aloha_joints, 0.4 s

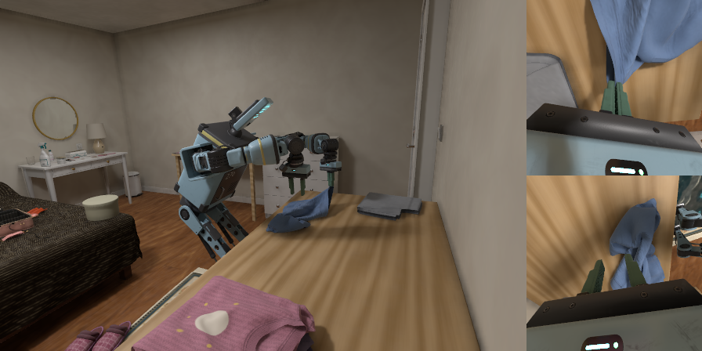R joints 134 44 -91 74 -78 96 -55, 610 -307 965, 1 11 -99, -100 7 0, 37. L joints 130 8 -97 51 -81 86 107, 667 74 905, 6 -6 -100, -90 43 -8, 2. Torso joints 333. Base. Camera 1006 -1441 1333, -43 87 -24, 90 43 -4
[2.261, 0.145, -1.685, 0.888, -1.405, 1.497, 1.860, 0.02, 2.342, 0.760, -1.591, 1.291, -1.368, 1.669, -0.953, 0.34, 0.333, 0.000, 0.000, 0.000]

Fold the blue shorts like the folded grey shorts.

[2.301, 0.169, -1.657, 0.953, -1.393, 1.490, 1.946, 0.01, 2.350, 0.779, -1.600, 1.319, -1.385, 1.667, -0.768, 0.34, 0.333, 0.000, 0.000, 0.000]
